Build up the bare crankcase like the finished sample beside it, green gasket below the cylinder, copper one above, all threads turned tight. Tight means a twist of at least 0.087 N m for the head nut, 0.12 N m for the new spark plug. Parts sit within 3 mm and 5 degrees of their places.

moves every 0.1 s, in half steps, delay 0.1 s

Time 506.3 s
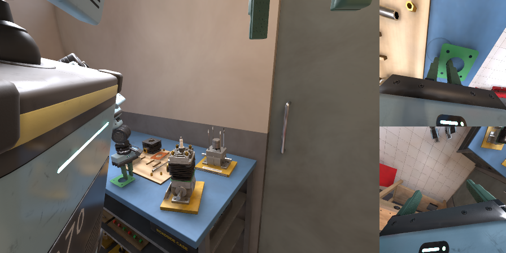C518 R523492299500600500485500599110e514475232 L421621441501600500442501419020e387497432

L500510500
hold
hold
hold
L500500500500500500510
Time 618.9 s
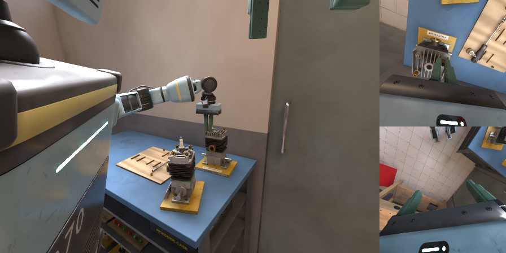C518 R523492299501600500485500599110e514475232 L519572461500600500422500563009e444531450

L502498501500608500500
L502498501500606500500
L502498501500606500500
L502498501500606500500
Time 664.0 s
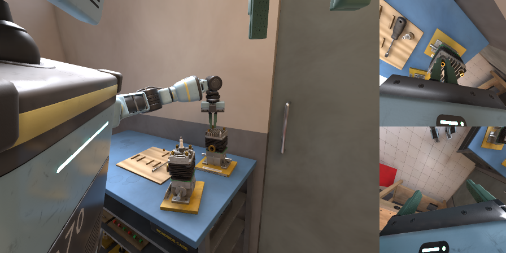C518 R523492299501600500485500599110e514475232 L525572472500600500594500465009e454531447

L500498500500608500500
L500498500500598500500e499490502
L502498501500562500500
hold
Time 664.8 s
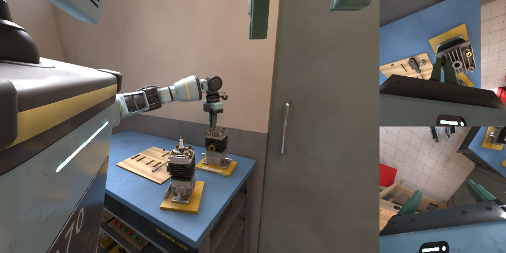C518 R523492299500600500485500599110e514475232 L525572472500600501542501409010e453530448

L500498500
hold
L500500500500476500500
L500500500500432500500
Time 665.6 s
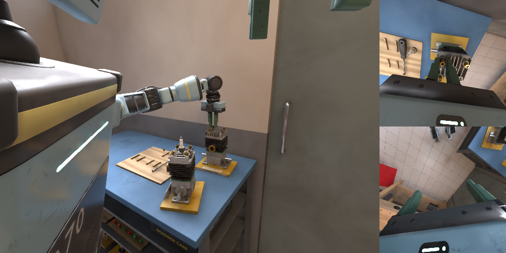C518 R523492299500600500485500599110e514475232 L526572472500600500592500460017e454531447

L500500500503394499500
L500500500500392500500e500498500
L500500500500392500500
L499500502500394500500
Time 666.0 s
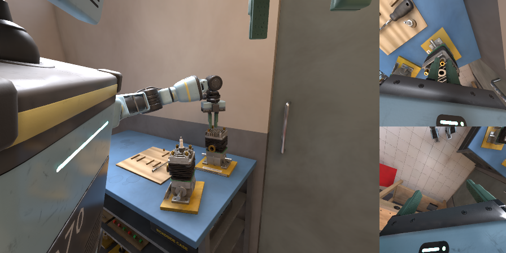C518 R523492299500600500485500599110e514475232 L526572472500600500592500539017e454531447

L500500500500394500500
L500500500501394498500
L500500500502394501500
L500500500500392500500e500496500
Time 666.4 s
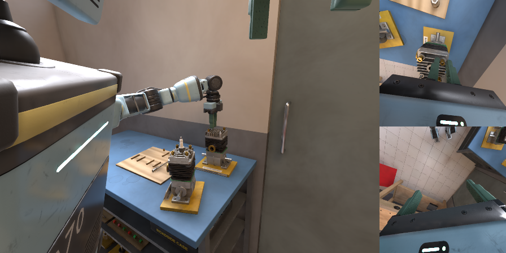C518 R523492299500600500485500599110e514475232 L526572472500600500536500593017e454532447

L501500498500392500500
L500500500501394498500
L500500500501394498500
L500500500500394500500
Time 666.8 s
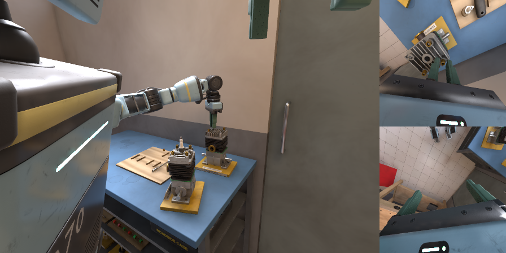C518 R523492299500600500485500599110e514474232 L526572472500600500458500591017e454532447

L500500500500394500500
L500500500500392500500
L500500500500392500500e500498500
L500500500500394500500
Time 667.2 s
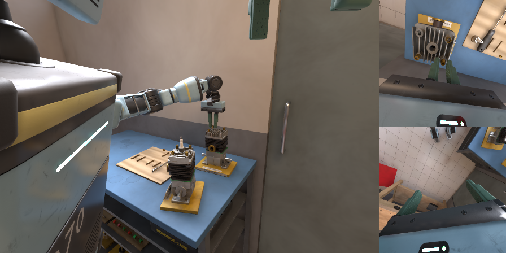C518 R523492299500600500485500599110e514475232 L526572472500600500405500532017e454533447

L500500500503394499500
L500500500502394501500
L500500500500394500500
L500500500501392498500
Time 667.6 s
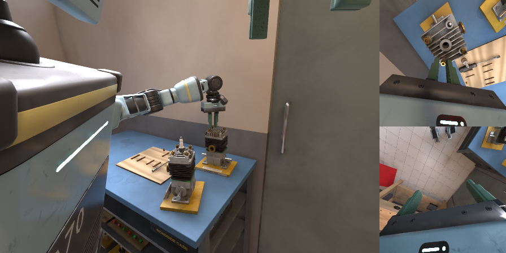C518 R523492299500600500485500599110e514474232 L526572472499600500411500454017e455534447

L500500500501416498500
L500500500500460500500e497494501
hold
hold
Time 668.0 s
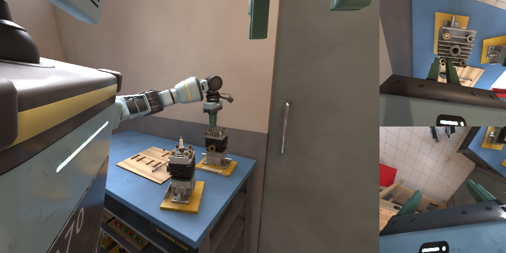C518 R523492299500600500485500599110e514475232 L526572472500600500443500418017e455533447

L500500500500500500483
L500502500
hold
hold
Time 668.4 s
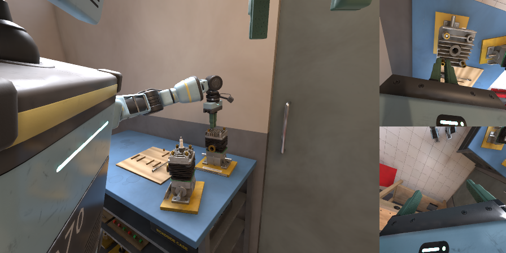C518 R523492299501600500485500599110e514474232 L526572472500600500443500418009e454533447

L500502500500526500500
L500502500500568500500
L500502500500596500500
L502502501500604500500
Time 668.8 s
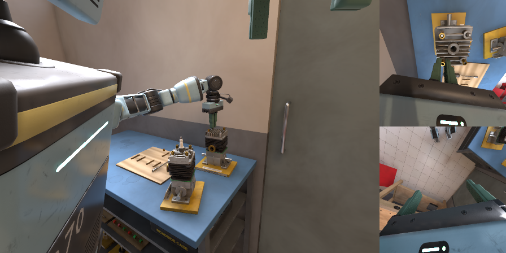C518 R523492299500600500485500599110e514475232 L525572472500600500419500441009e454533447

L502502501499606502500
L502502501499606502500
L502502501499606502500
L502502501498606499500
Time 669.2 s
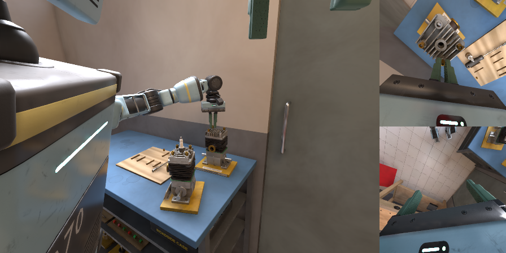C518 R523492299501600500485500599110e514475232 L525572472500600501401500517009e454533447

L502502501498606499500e496490502
L502502501499606502500
L502502501499606502500
L502502501500606500500
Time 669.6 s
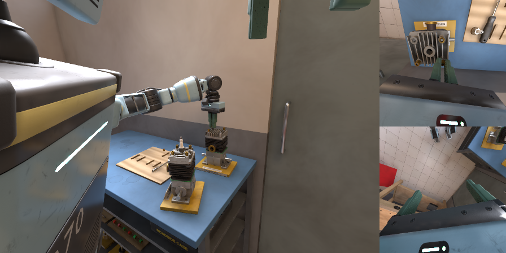C518 R523492299501600500485500599110e514475232 L525572472500600500444500583009e454532447

L502502501500606500500
L502502501500606500500
L503500499500606500500
L503500499500606500500
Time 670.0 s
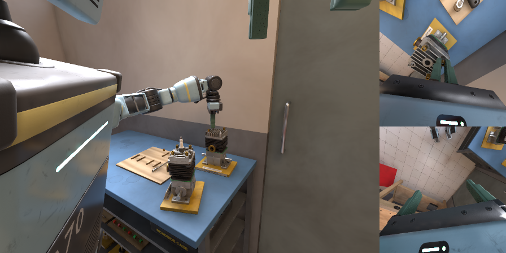C518 R523492299501600500485500599110e514475232 L525572472500600500520500598009e454532447

L503500499499606502500
L503500499499606502500e500492500
L503500499498606499500
L503500499498606499500
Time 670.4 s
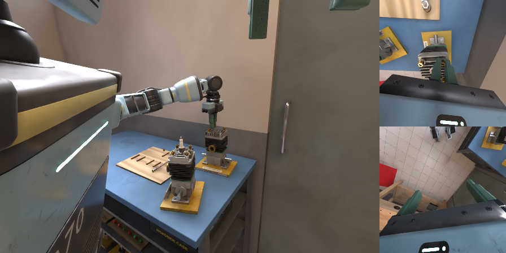C518 R523492299501600500485500599110e514475232 L525572472500600501584500554009e454531447

L503500499498606499500
L501500498499606502500
L501500498499606502500
L501500498499606502500
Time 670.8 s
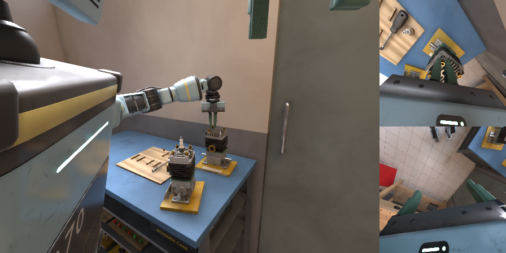C518 R523492299501600500485500599110e514475232 L525572472500600501597500477009e454531447

L501500498498606499500e499494502
L501500498498608499500
L501500498499584502500
L500500500499540502500
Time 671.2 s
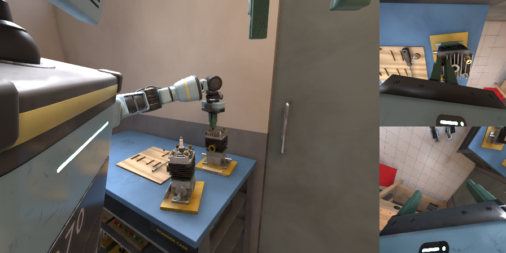C518 R523492299501600500485500599110e514475232 L526572472500600500553500415009e454531447

hold
hold
L500500500500498500510
L500500500500498500508
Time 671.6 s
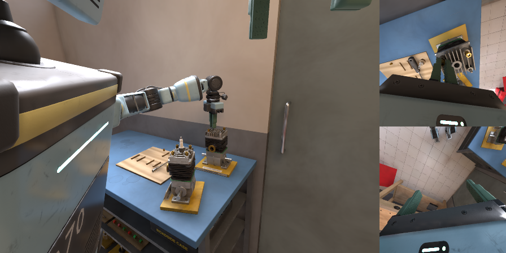C518 R523492299501600500485500599110e514475232 L526572472500600500544500410010e454531447

hold
hold
L500500500500494500500
L500500500501456498500
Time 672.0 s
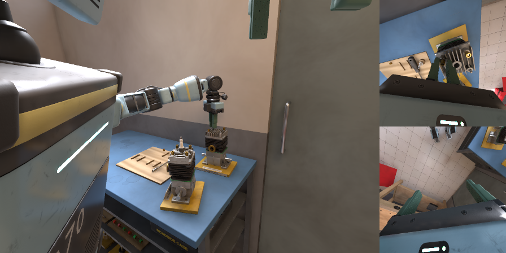C518 R523492299501600500485500599110e514475232 L526572472500600500545500411017e454531447

L500500500501416498500
L500500500500396500500
L500500500500394500500e504496500
L500502500502394501500
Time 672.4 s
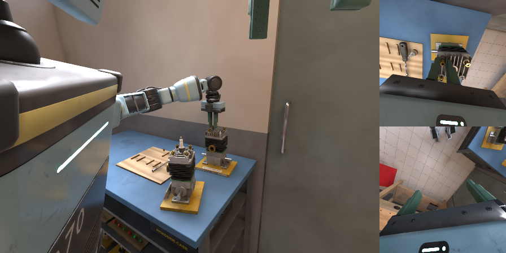C518 R523492299501600500485500599110e514475232 L526572472500600500589500454017e454531447

L500500500500392500500
L500500500500394500500
L500500500501394498500
L500500500503394499500
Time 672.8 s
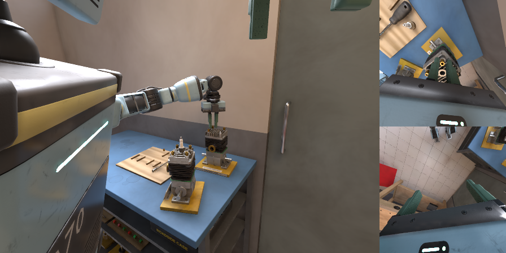C518 R523492299500600500485500599110e514475232 L526572472500600500595500532017e454532447

L499500502502392501500
L500500500500392500500e500496500
L501500498501394498500
L500498500501394498500
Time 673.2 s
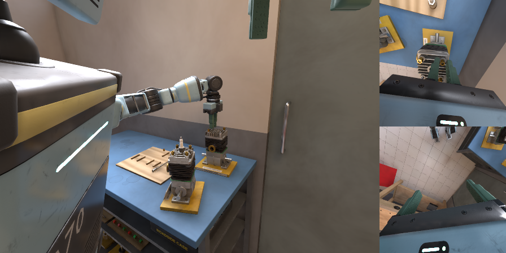C518 R523492299500600500485500599110e514475232 L526572472500600501542500591017e454532447

L500500500500394500500
L500500500500394500500
L500500500500394500500
L500500500500392500500
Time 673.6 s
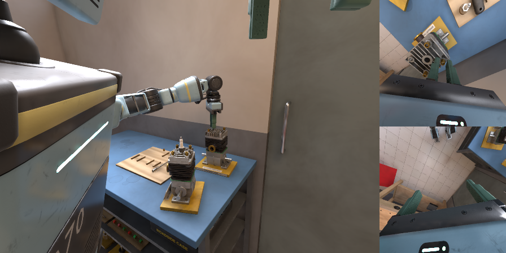C518 R523492299501600500485500599110e514475232 L526572472500600500464500593017e454533447

L500500500501392498500e497498501
L500502500501394498500
L500500500500394500500
L500500500500394500500
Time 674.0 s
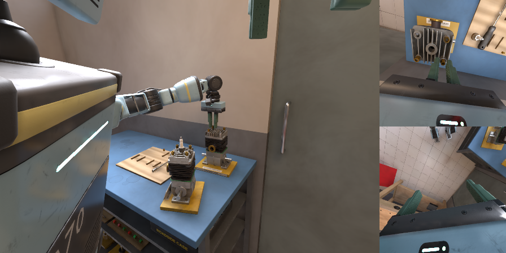C518 R523492299501600500485500599110e514474232 L526572472500600500408500539017e454533447

L500500500502392501500
L500500500501392498500
L500500500501394498500e499498502
L500500500500394500500
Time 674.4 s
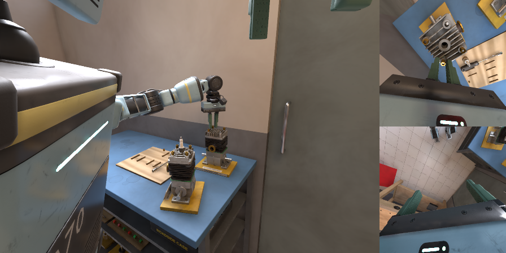C518 R523492299500600500485500599110e514474232 L526572472500600500405500470017e454534447

L500500500500400500500
L500500500500438500500
L500500500500478500500
hold
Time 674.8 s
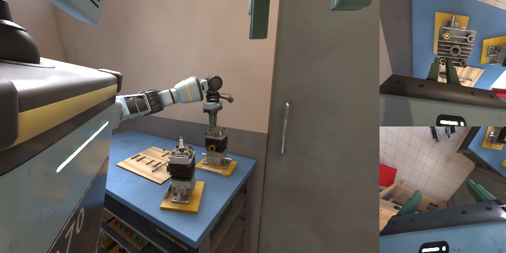C518 R523492299500600500485500599110e514474232 L526572472500600500445500417017e455534447

L500500500500500500483
L500502500
hold
hold
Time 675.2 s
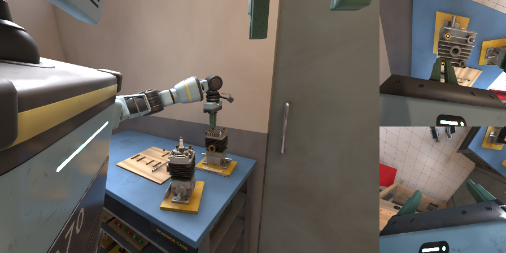C518 R523492299501600500485500599110e514474232 L525572472500600500445500416009e455534447

L500502500500508500500
L500502500500546500500
L502502501500584500500
L502502501500602500500
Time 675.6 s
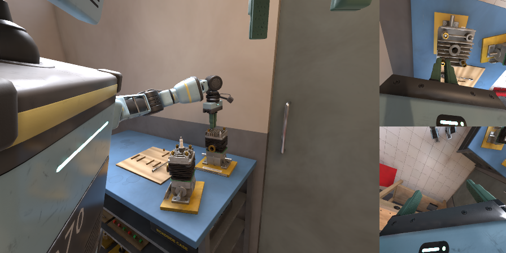C518 R523492299500600500485500599110e514475232 L525572472500600500427500431009e454534447

L502502501500606500500e496492502
L502502501500606500500
L502502501500606500500
L502502501499606502500
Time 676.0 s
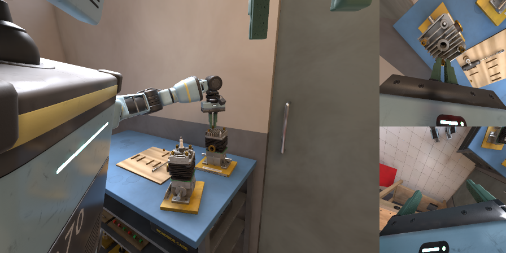C518 R523492299500600500485500599110e514475232 L525572472500600501400500504009e454533447

L502502501499606502500
L502502501500606500500
L502502501500606500500
L502502501499606502500e500492500
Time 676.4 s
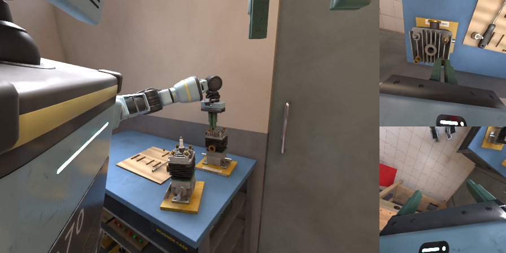C518 R523492299501600500485500599110e514475232 L525572472500600501426500567009e454533447

L502502501499606502500
L502502501500606500500
L502502501498606499500
L503502499497606501500
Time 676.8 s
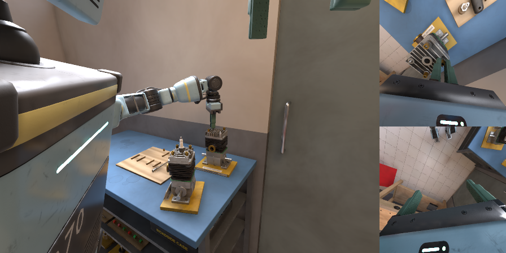C518 R523492299500600500485500599110e514475232 L525572472500600501507499600009e454532447

L503502499500606500500
L503502499500606500500
L503502499500606500500
L503502499500606500500e499490502
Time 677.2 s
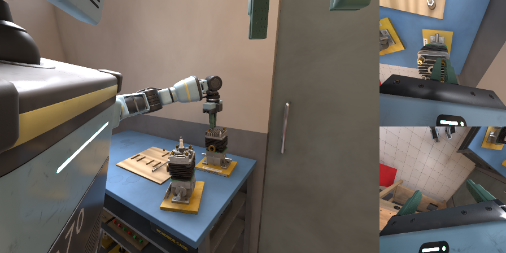C518 R523492299501600500485500599110e514475232 L525572472500600501576500565009e454532447

L503502499499608502500
L503502499499606502500
L501500498497606501500
L501500498497606501500
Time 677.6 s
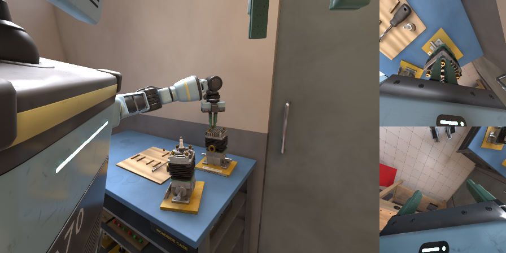C518 R523492299501600500485500599110e514475232 L525572472500600501600500490009e454531447

L501500498498606499500
L501500498500606500500
L501500498500598500500
L500500500499562502500
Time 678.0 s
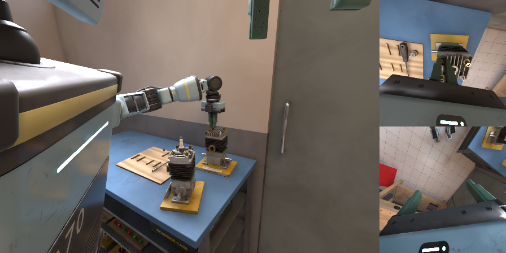C518 R523492299501600500485500599110e514475232 L525572472500600501563500422009e453531448

hold
hold
L500500500500500500500
L500500500500500500510
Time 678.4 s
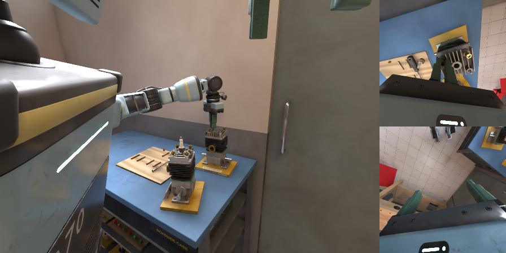C518 R523492299501600500485500599110e514475232 L525572472500600500547500412009e454531447

L500500500500500500508
hold
hold
L500500500500492500500
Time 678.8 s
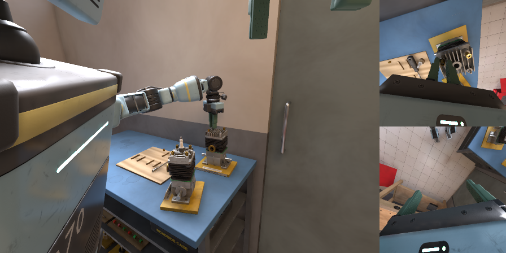C518 R523492299501600500485500599110e514475232 L526572472500600500547500412017e454531447

L500500500500456500500
L500502500501416498500e499498502
L500502500501396498500
L500500500500394500500
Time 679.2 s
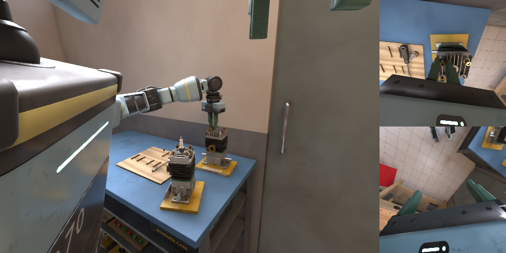C518 R523492299501600500485500599110e514474232 L526572472500600500586500448017e453531448

L500500500500394500500
L500500500502394501500
L500500500502392501500e500496500
L500500500500392500500
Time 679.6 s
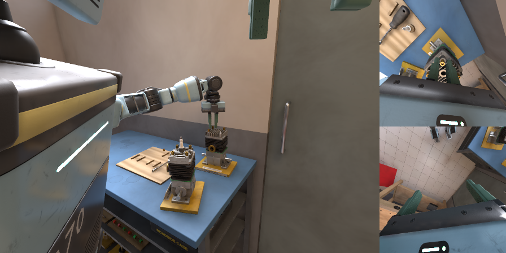C518 R523492299500600500485500599110e514475232 L526572472500600500597500525017e454531447

L499498502501394498500
L500500500501394498500
L500502500500394500500
L500500500500394500500
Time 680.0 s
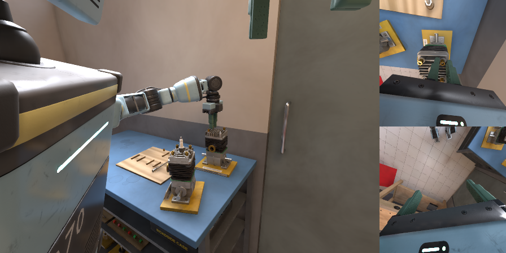C518 R523492299501600500485500599110e514475232 L526572472500600500549500587017e454532447

L500500500500392500500
L500500500500392500500e500498500
L500500500500394500500
L500500500501394498500
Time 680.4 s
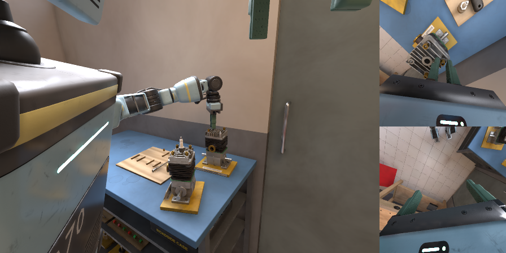C518 R523492299500600500485500599110e514475232 L526572472500600500471500596017e454532447

L500500500503394499500
L500500500502394501500
L501500498500392500500
L500500500500392500500e503498499
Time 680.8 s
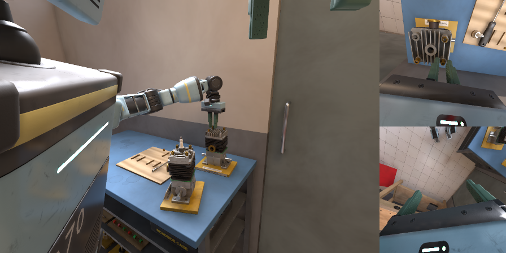C518 R523492299501600500485500599110e514475232 L526572472500600500411499545017e454533447

L500500500501394498500
L500500500501394498500
L500502500500394500500
L500500500500394500500
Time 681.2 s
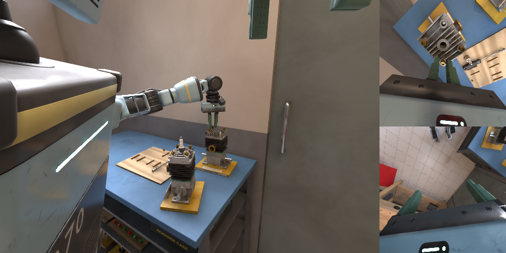C518 R523492299500600500485500599110e514475232 L526572472500600500406500467017e454534447

L500500500501394498500
L500500500501400498500e497498501
L500500500500438500500
L500498500500478500500
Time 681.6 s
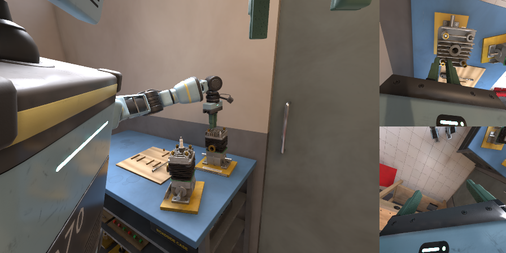C518 R523492299501600500485500599110e514474231 L526572472500600500446500416017e454534447

hold
L500500500500500500483
hold
L500502500
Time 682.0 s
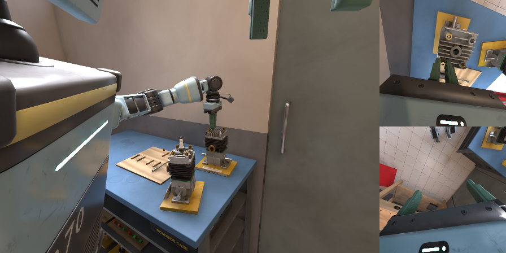C518 R523492299500600500485500599110e514474231 L526572472500600500448500415010e454534447

hold
L500502500500508500500
L500502500500542500500
L500502500500580500500
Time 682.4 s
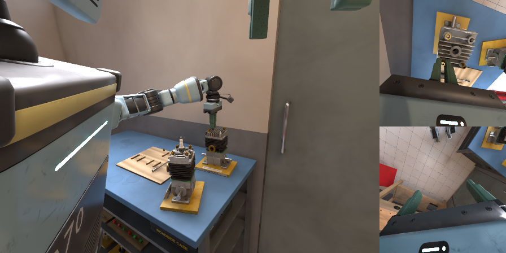C518 R523492299501600500485500599110e514474231 L525572472500600500437500422009e454534447

L500502500500598500500
L502502501500602500500
L502502501499602502500
L502502501499600502500e497492501
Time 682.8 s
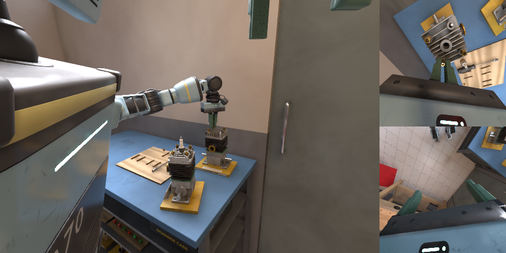C518 R523492299501600500485500599110e514474231 L525572472500600500401500487009e454534447

L502502501500600500500
L502502501500602500500
L502502501500602500500
L502502501499602502500
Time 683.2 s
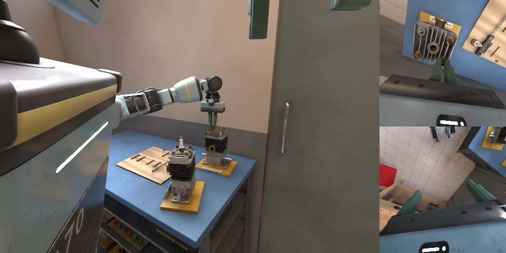C518 R523492299501600500485500599110e514475232 L525572472500600501419500559009e454533447

L502502501499602502500
L502502501500600500500
L502502501498600499500
L502502501497602501500
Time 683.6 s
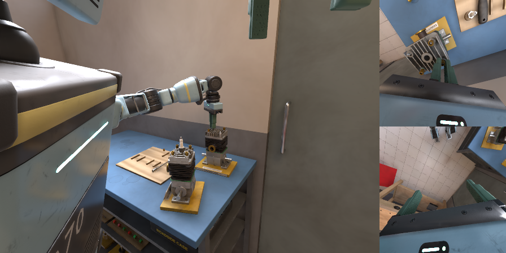C518 R523492299501600500485500599110e514475232 L525572472500600500482500598009e454533447

L503502499500602500500e499490502
L503500499500602500500
L503500499500602500500
L503500499500596500500
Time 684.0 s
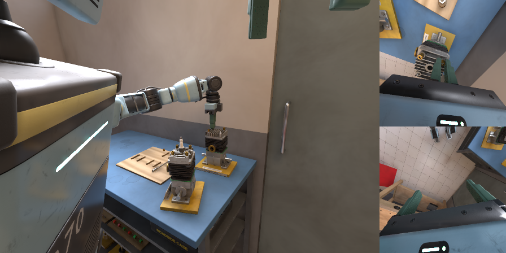C518 R523492299501600500485500599110e514475232 L525572472500600501556500583009e453532447

L503500499500574500500
L503500499500552500500
L503500499500542500500
L503500499499538502500
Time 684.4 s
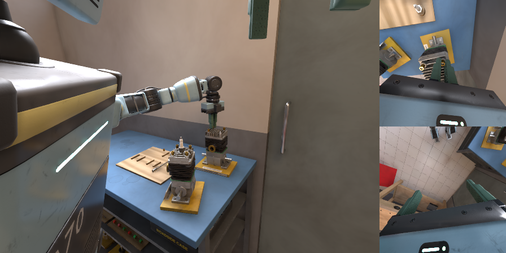C518 R523492299501600500485500599110e514475232 L525572472500600501587500550009e453532447

L503500499497530501500
L503500499498522499500
L503500499501516498500
L503500499501514498500
